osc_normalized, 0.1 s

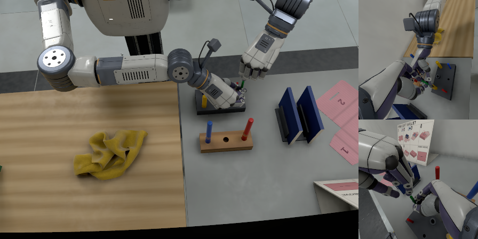R 429 344 110, -41 62 -67, 88 45 -13, 1, tips 14 36 125, 24 51 126, 6 53 124, -10 42 57, -22 41 52. L 414 358 177, 3 -4 -100, -71 70 -5, 6, tips 15 -32 124, 16 -62 126, 6 -43 74, -9 -40 66, -21 -39 60. Base. Camera 901 167 868, -46 -1 -89, 5 100 -4

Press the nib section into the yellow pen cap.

[0.000, 0.000, -0.010, 0.000, 0.000, 0.000, 1.00, 0.000, 0.000, 0.000, 0.000, 0.000, 0.000, 0.000, 0.000, 0.000, 0.000, 0.000, 0.000, 0.000, 0.000, 0.000, 0.000, 0.000, -0.018, 0.000, 0.000, 0.000, 0.88, 0.000, 0.000, 0.000, 0.000, 0.000, 0.000, 0.000, 0.000, 0.000, 0.000, 0.000, 0.000, 0.000, 0.000, 0.000, 0.000, 0.000, 0.000]
